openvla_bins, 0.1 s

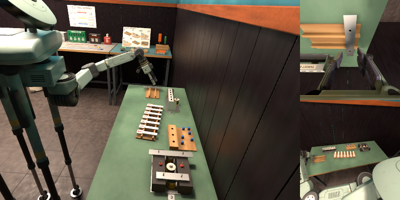R 29 -145 1357, 45 80 41, 5 -48 88, 41. Base. Camera 607, 6 -87 -49

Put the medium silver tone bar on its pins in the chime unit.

128 128 128 128 128 128 87 128 128 128
